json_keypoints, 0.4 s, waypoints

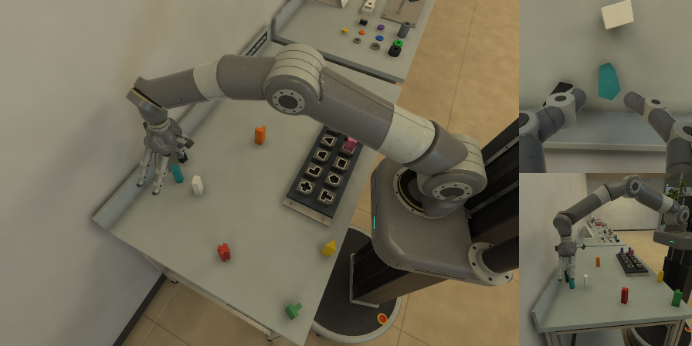R 771 -70 125, -1 2 -100, 29 96 1, 41, tips 0 -33 176, 30 125 157, 0 31 178, -30 125 157. Base. Camera 417 410 927, 7 -52 -85, -98 -19 3
{"arm": {"points": [772.6, -72.1, 244.9, 762.3, -99.3, 124.5, 780.1, -40.6, 125.3], "thumb": [0.0, -33.4, 176.2], "index": [30.3, 124.6, 157.1], "middle": [0.0, 31.2, 178.1], "ring": [-30.3, 124.6, 157.2]}, "base": [0.0, 0.0, 0.000]}

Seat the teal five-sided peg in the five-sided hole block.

{"arm": {"points": [776.0, -69.9, 243.8, 770.9, -99.4, 123.6, 782.0, -38.8, 124.0], "thumb": [0.0, -33.9, 176.3], "index": [30.3, 124.3, 157.5], "ring": [-30.3, 124.5, 157.2]}}
